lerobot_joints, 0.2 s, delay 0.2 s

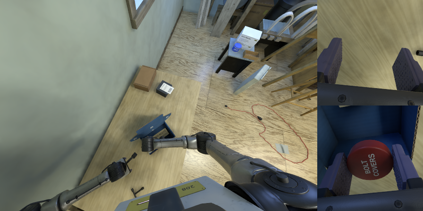R joints 19 11 -80 95 20 -86 149, 244 51 117, 2 4 -100, -94 -35 -3, 57. L joints 6 54 -77 124 18 -72 6, 154 228 138, 0 0 -100, -94 -33 0, 72. Torso joints 582. Base. Camera 214 -14 945, 35 -9 -93, -25 -97 0
{"right_j1.pos": 19.2, "right_j2.pos": 10.5, "right_j3.pos": -80.2, "right_j4.pos": 95.2, "right_j5.pos": 20.1, "right_j6.pos": -86.1, "right_j7.pos": 148.8, "right_grip.pos": 61, "left_j1.pos": 6.5, "left_j2.pos": 54.0, "left_j3.pos": -77.2, "left_j4.pos": 124.1, "left_j5.pos": 17.5, "left_j6.pos": -72.3, "left_j7.pos": 5.8, "left_grip.pos": 76, "t1.pos": 582.1, "forward.pos": 0.0, "left.pos": 0.0, "turn_left.pos": 0.0}

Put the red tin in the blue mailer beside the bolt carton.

{"right_j1.pos": 19.7, "right_j2.pos": 8.2, "right_j3.pos": -79.7, "right_j4.pos": 84.3, "right_j5.pos": 21.0, "right_j6.pos": -80.7, "right_j7.pos": 146.2, "right_grip.pos": 58, "left_j1.pos": 6.5, "left_j2.pos": 54.0, "left_j3.pos": -77.1, "left_j4.pos": 124.2, "left_j5.pos": 17.6, "left_j6.pos": -72.4, "left_j7.pos": 5.8, "left_grip.pos": 76, "t1.pos": 581.4, "forward.pos": 0.0, "left.pos": 0.1, "turn_left.pos": 0.0}
